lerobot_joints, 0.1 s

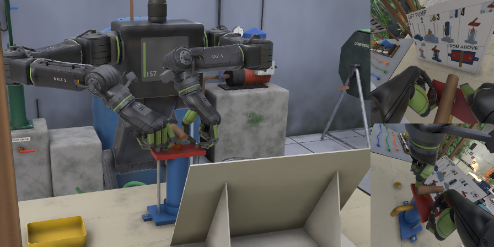R joints 88 56 -89 100 97 -44 -2, 530 -167 180, 2 19 -98, 71 69 15, 2, tips 17 34 105, 18 59 108, 6 45 62, -10 42 56, -22 42 51. L joints 93 -1 -89 74 65 -100 121, 533 -66 181, -2 -21 -98, -69 -70 16, 3, tips 18 -34 107, 18 -57 107, 7 -45 63, -10 -42 56, -22 -42 51. Torso joints 406. Base. Camera 1591 -520 612, -89 35 -30, 36 93 1
{"right_j1.pos": 88.3, "right_j2.pos": 56.0, "right_j3.pos": -89.2, "right_j4.pos": 99.5, "right_j5.pos": 97.5, "right_j6.pos": -44.4, "right_j7.pos": -2.1, "right_grip.pos": 2, "right_thumb_x.pos": 17.3, "right_thumb_y.pos": 34.5, "right_thumb_z.pos": 105.0, "right_index_x.pos": 18.2, "right_index_y.pos": 58.5, "right_index_z.pos": 108.2, "right_middle_x.pos": 6.3, "right_middle_y.pos": 45.2, "right_middle_z.pos": 62.4, "right_ring_x.pos": -10.4, "right_ring_y.pos": 42.4, "right_ring_z.pos": 55.7, "right_little_x.pos": -21.9, "right_little_y.pos": 41.7, "right_little_z.pos": 50.7, "left_j1.pos": 92.8, "left_j2.pos": -1.2, "left_j3.pos": -89.1, "left_j4.pos": 74.2, "left_j5.pos": 64.8, "left_j6.pos": -99.6, "left_j7.pos": 121.3, "left_grip.pos": 3, "left_thumb_x.pos": 18.3, "left_thumb_y.pos": -33.6, "left_thumb_z.pos": 106.6, "left_index_x.pos": 18.5, "left_index_y.pos": -57.3, "left_index_z.pos": 107.3, "left_middle_x.pos": 6.8, "left_middle_y.pos": -45.2, "left_middle_z.pos": 62.8, "left_ring_x.pos": -10.3, "left_ring_y.pos": -42.0, "left_ring_z.pos": 55.9, "left_little_x.pos": -21.9, "left_little_y.pos": -42.3, "left_little_z.pos": 50.9, "t1.pos": 406.0, "forward.pos": 0.0, "left.pos": 0.0, "turn_left.pos": 0.0}

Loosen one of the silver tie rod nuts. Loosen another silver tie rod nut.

{"right_j1.pos": 87.7, "right_j2.pos": 55.8, "right_j3.pos": -88.3, "right_j4.pos": 98.7, "right_j5.pos": 100.3, "right_j6.pos": -44.8, "right_j7.pos": -6.4, "right_grip.pos": 0, "right_thumb_x.pos": 17.3, "right_thumb_y.pos": 35.5, "right_thumb_z.pos": 105.0, "right_index_x.pos": 18.2, "right_index_y.pos": 56.5, "right_index_z.pos": 107.2, "right_middle_x.pos": 6.3, "right_middle_y.pos": 45.2, "right_middle_z.pos": 62.3, "right_ring_x.pos": -10.6, "right_ring_y.pos": 42.6, "right_ring_z.pos": 55.5, "right_little_x.pos": -21.5, "right_little_y.pos": 41.7, "right_little_z.pos": 50.6, "left_j1.pos": 94.4, "left_j2.pos": -6.7, "left_j3.pos": -90.4, "left_j4.pos": 63.6, "left_j5.pos": 71.3, "left_j6.pos": -105.1, "left_j7.pos": 130.4, "left_grip.pos": 0, "left_thumb_x.pos": 18.3, "left_thumb_y.pos": -35.6, "left_thumb_z.pos": 105.6, "left_index_x.pos": 18.5, "left_index_y.pos": -56.3, "left_index_z.pos": 106.3, "left_middle_x.pos": 6.8, "left_middle_y.pos": -44.5, "left_middle_z.pos": 62.7, "left_ring_x.pos": -9.3, "left_ring_y.pos": -42.0, "left_ring_z.pos": 56.0, "left_little_x.pos": -21.6, "left_little_y.pos": -42.3, "left_little_z.pos": 50.8, "t1.pos": 403.0, "forward.pos": 0.1, "left.pos": -0.1, "turn_left.pos": 0.0}
